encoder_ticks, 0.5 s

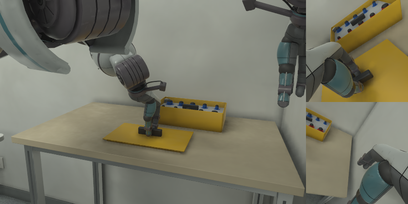R joints 39 147 -41 141 46 -5 83, 444 -464 237, 0 0 -100, 100 0 0, 119, tips 21 -14 152, 30 130 154, 6 130 155. L joints 119 21 -113 133 46 -99 134, 507 -34 32, 0 0 -100, -96 -29 0, 12, tips 22 -42 154, 30 -74 155, 6 -75 155. Torso joints 407. Base. Camera -178 -529 351, 79 56 -25, 58 -81 2
2493,3721,1577,3656,2570,1996,2996,119,21,-14,152,30,130,154,6,130,155,3399,2283,763,3562,2574,920,3567,12,22,-42,154,30,-74,155,6,-75,155,407,0,0,2048

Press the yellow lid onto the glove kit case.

2493,3721,1576,3657,2570,1996,2996,119,21,-14,152,30,130,154,6,130,155,3410,2287,781,3571,2594,910,3561,0,25,-72,141,29,-54,147,6,-64,150,408,0,0,2048
